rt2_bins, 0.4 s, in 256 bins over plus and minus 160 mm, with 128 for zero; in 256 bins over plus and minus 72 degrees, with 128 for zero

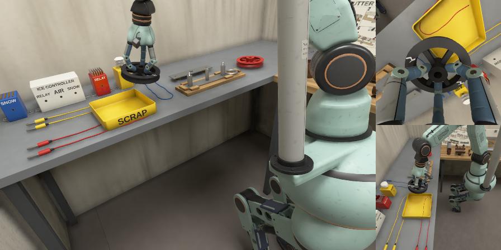R 411 401 949, 19 16 -97, 80 55 25, 33, tips 0 -24 145, 20 12 145, -23 13 146. Base. Camera -373 559 1180, 78 -32 -53, -42 -90 -8

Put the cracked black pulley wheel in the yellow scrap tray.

0 118 191 107 112 146 140 222 128 128 128 128 128 128 128 128 128 128 128 128
